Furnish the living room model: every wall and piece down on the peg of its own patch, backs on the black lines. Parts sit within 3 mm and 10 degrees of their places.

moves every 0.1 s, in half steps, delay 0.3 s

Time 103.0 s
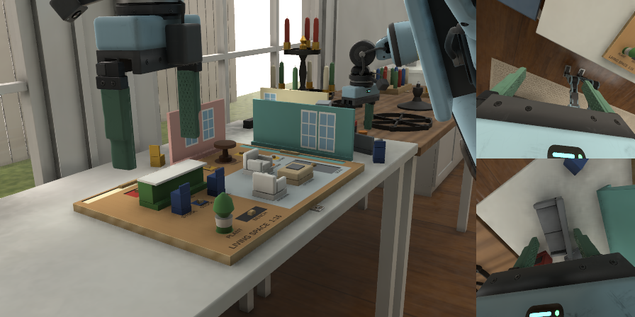C517 R586590580500600500422500438068e654514550 L479537366500600499542501591110e518479300

R500528500
R500516500
hold
R500502500
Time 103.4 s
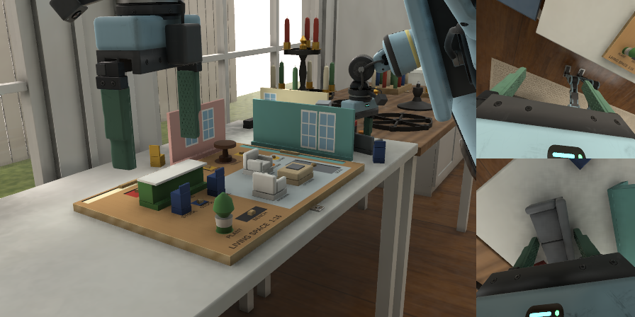C517 R586599580501600500422500438068e651514552 L479537366500600499542501591110e518479300

R500500500502500500479
hold
R500500500500500500500
hold
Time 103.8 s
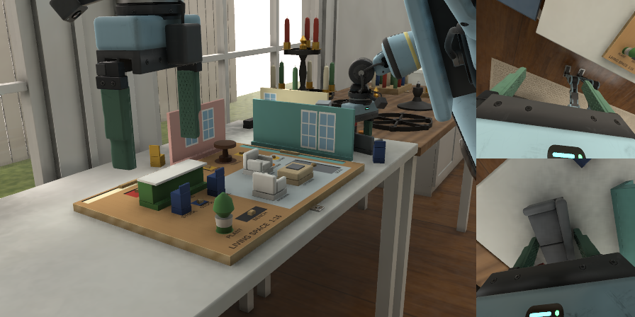C517 R586601580500600500422500438068e650514552 L479537366500600499542501591110e518479300

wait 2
R498484498500504500490
R495462494500510500500
R491436489500516500500
R491414485500522500500
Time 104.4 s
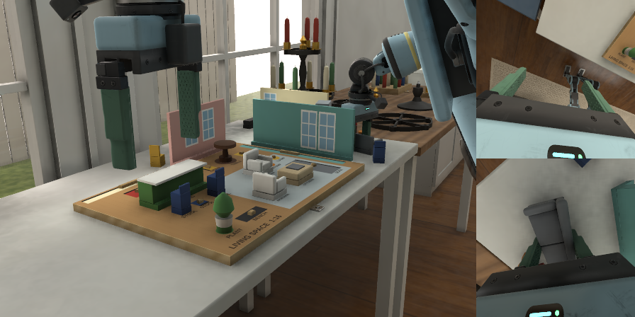C517 R586601580501600501422501438054e650514552 L479537366500600499542501591110e518479300

R488400483498526500500
R488396483498528500500e509500493
R486396483500528500500e500502498
R484396483500530500500e494500503
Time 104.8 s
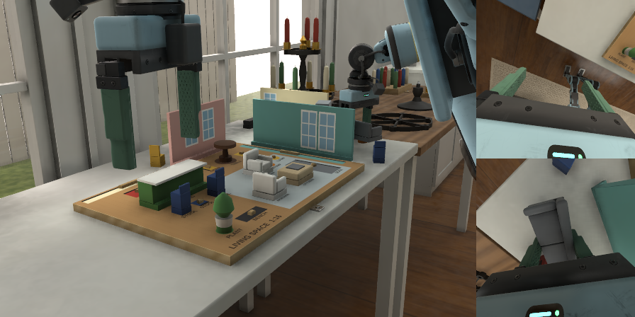C517 R584588578500600501415501447054e653513551 L479537366500600499542501591110e518479300

R482410476500538498500
R477432468500548498500
R472464464500556500500
R470490465498562500500
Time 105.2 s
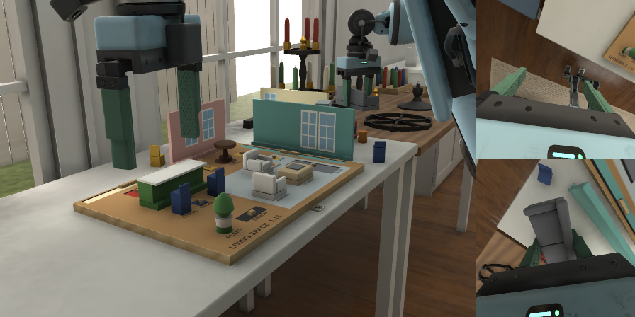C517 R581566574500600501406500467054e654513550 L479537366500600499542501591110e518479300

R468504463498564500500
R468506461500564500500
R468504461500564502500
R468504463500564502500
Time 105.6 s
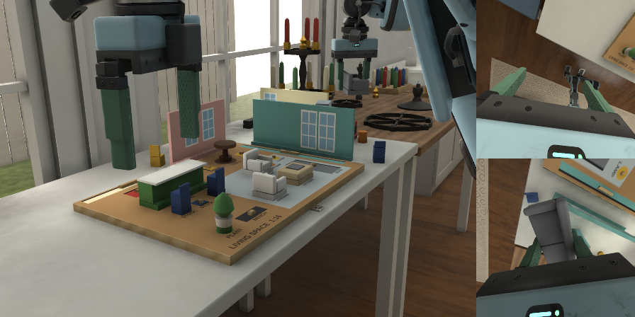C517 R576556567501600500400501506054e650511552 L479537366500600499542501591110e518479300

R468504463500564500500
R470504461500564500500
R470506461500564500500
R470504461500564500500
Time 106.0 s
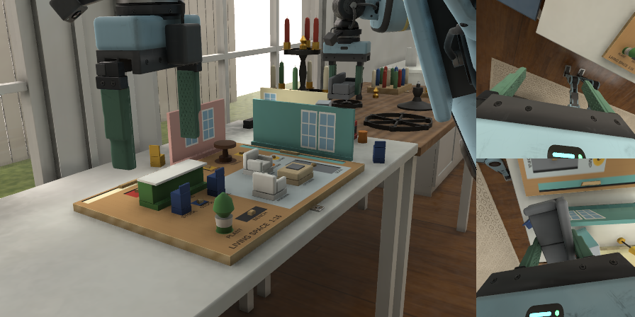C517 R569558558500600500414500552054e645510554 L479537366500600499542501591110e518479300

R468504461500564500500e467490511
R468506463500564500500e467488509
R468518463500564500500e465492509
R470534461500564500500e463496508
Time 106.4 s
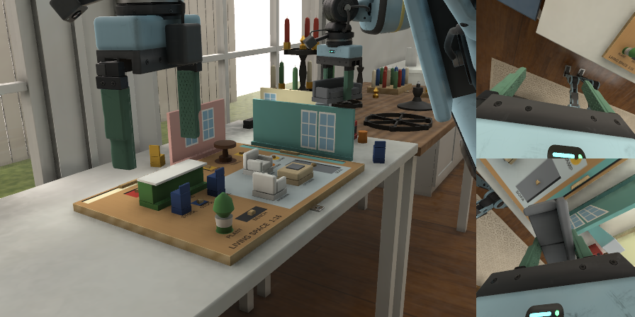C517 R562559550501600500447500585054e638509556 L479537366500600499542501591110e518479300

R468558461500564502500
R468580463500564502500
R470594463498562500500
R470594465500560500500
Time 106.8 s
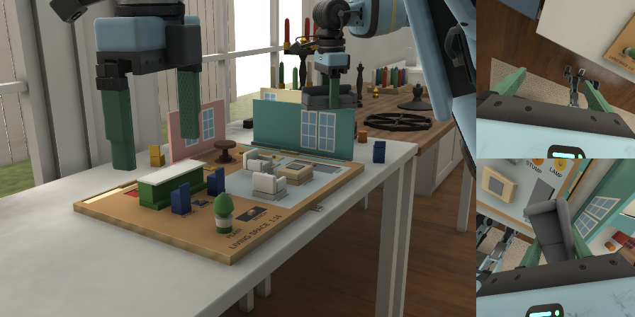C517 R556563542501600500492500600054e630507558 L479538366500600499542501591110e518479300

R473580468500554500500e446516501
R479564474500544502500
R486542483500528502500
R493526491500516500500
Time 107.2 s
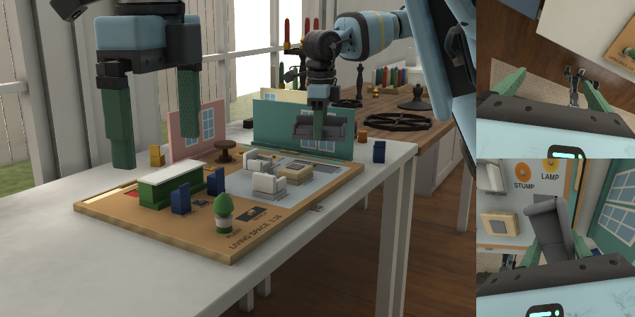C517 R549582534501600500537500593054e619511559 L479537366500600499542501591110e518479300

R496510496500508500500
hold
hold
R500500498
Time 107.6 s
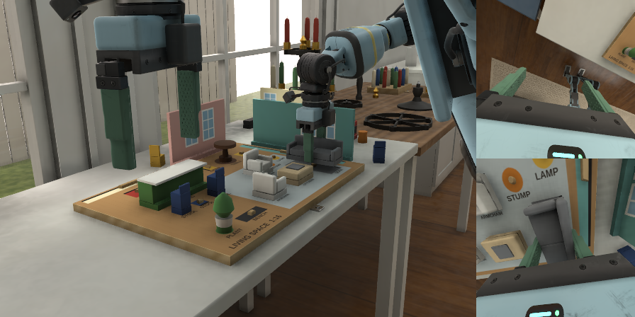C517 R546592529501600500558500582054e612514559 L479537366500600499542501591110e518479300

R498504498500502498500
R498506498
R500508500
R500510500
R500512500
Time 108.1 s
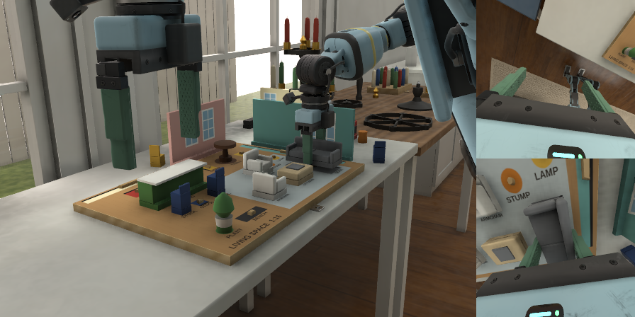C517 R545593529501600500559500580054e612514559 L479537366500600499542501591110e518479300

R500510500
R500506500
hold
hold
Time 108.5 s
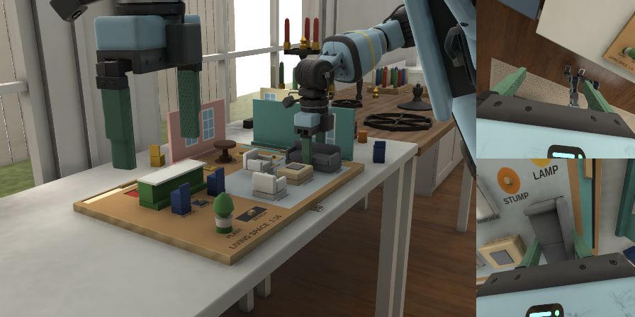C517 R545596529501600500560499580054e611515559 L479537366500600499542501591110e518479300

R500502500500500500514
hold
hold
hold
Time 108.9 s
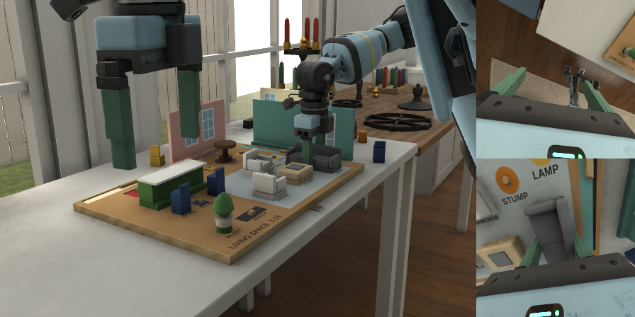C517 R545596529501600500560499580054e611515559 L479537366500600499542501591110e518479300

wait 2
R500482502
R502462502
R502434502
R504416504
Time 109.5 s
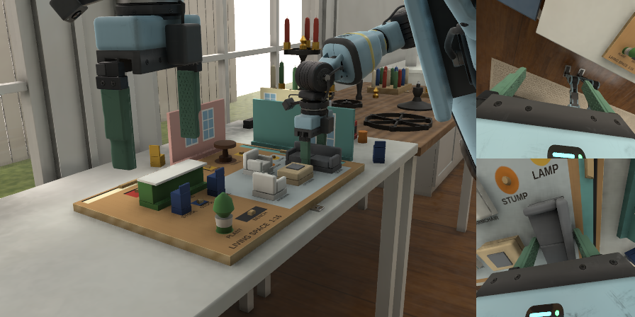C517 R545596529501600500560499580068e611515559 L479537366500600499542501591110e518479300

R509404513e524466500
R518404524
R535418547
R549440568500500498474
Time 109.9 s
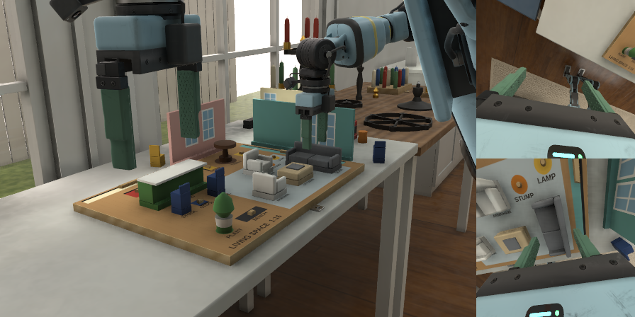C517 R546581530501600500560500580068e614511559 L479537366500600499542501591110e518479300

R558458579
R560470583500500500500
R563482586
R563494588
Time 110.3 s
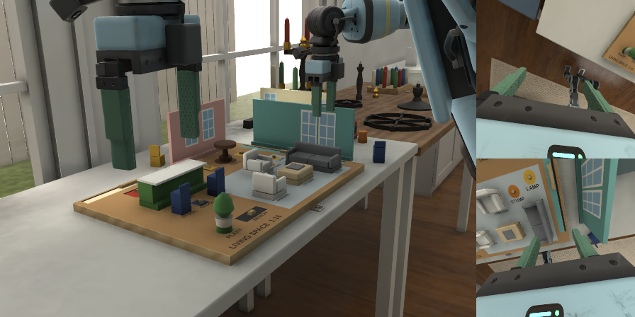C517 R554565541501600500560499580056e626507558 L479537366500600499542501591110e518480299

R563500590
R563506588
R560526583
R555548575502498500500
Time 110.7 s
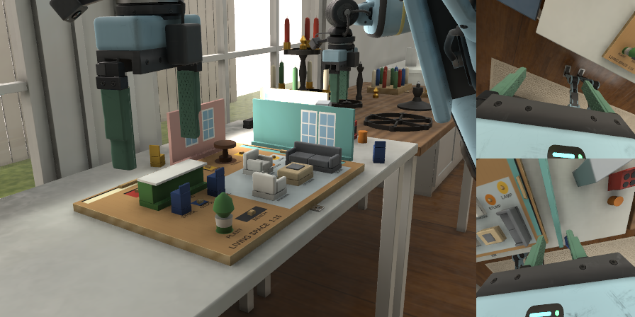C517 R567562560501600499560500580042e642510555 L479537366500600499542501591110e518480299

R551564571
R549570568
R547572566
R544570564
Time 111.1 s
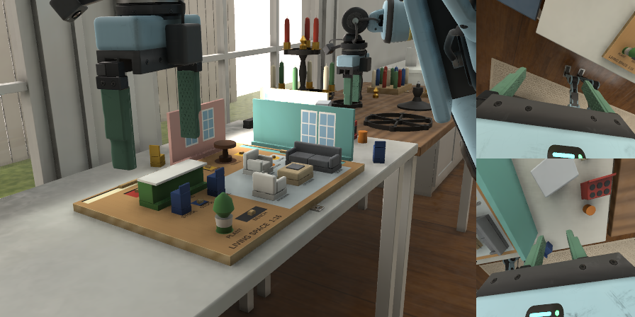C517 R580569577501600500559500581042e651512552 L479537366500600499542501591110e518480299

R540560556
R532548545
R521534530
R510520517
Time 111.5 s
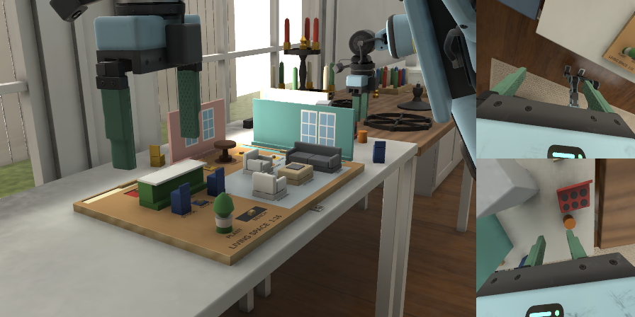C517 R590584592501600500559499581042e653513551 L479537366500600499542501591110e518480299

R505508508
R502502502
hold
hold
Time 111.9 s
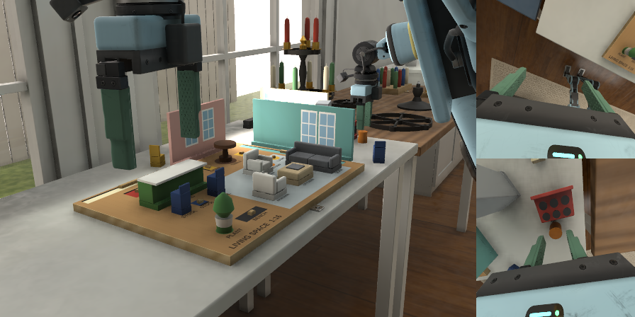C517 R594590597501600500559499581042e651513552 L479537366500600499542501591110e518480299

R498508500
R498516500
R498526498498500500500
R498532498
R498532500
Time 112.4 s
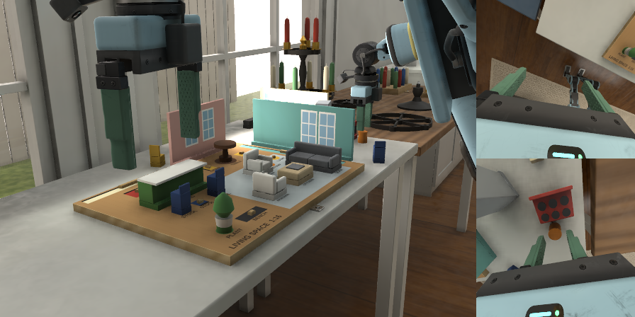C517 R594592597501600500559499581042e651513552 L479537366500600499542501591110e518480300

R500526500
R500518500
R500510500
R500504500
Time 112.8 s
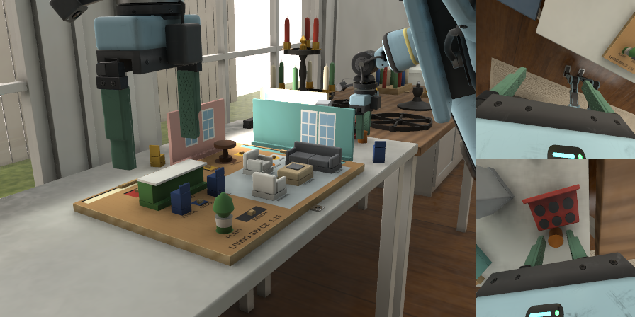C517 R594598597501600499559500581042e649514553 L479537366500600499542501591110e518480300

R500502500
hold
R500500500500500500479
hold
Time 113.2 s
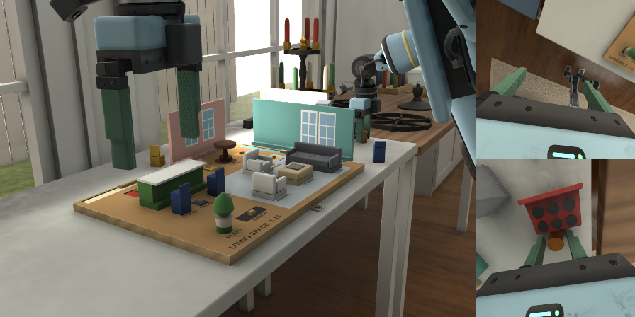C517 R594600597501600500559500581042e648514553 L479537366500600499542501591110e518480300

hold
hold
hold
hold
R498484498500500500490
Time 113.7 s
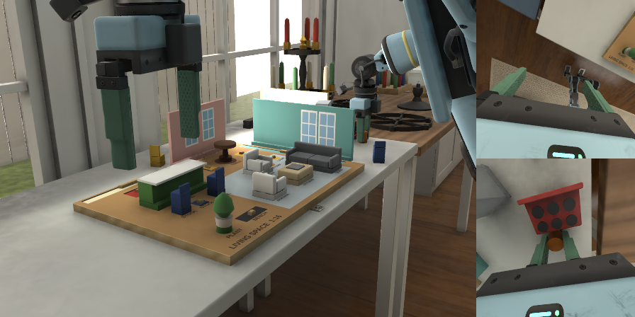C517 R594600597501600500559500581027e648514553 L479537366500600499542501591110e518480300

R496464496500498500500
R491440493500496502500
R489422489500494500500
R478414480500490500500
R465416471500486500500
